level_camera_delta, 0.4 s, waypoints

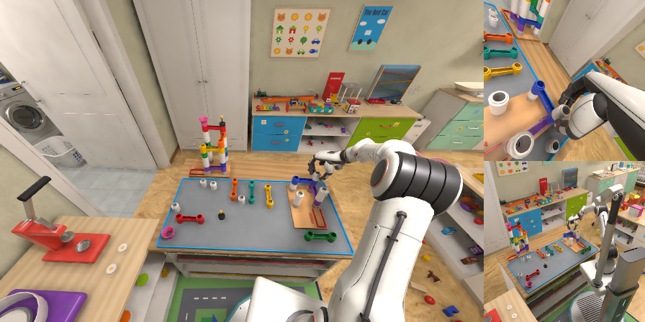R 420 683 631, 0 100 0, -47 0 88, 39, tips 21 36 176, 34 96 178, 9 96 178, -15 61 80, -31 59 73. Base. Camera 1633, 0 68 74, 100 0 0

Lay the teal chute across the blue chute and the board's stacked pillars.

R489474500500496500501t501501500i499503500m500503500r500496514l501497512 B500500500
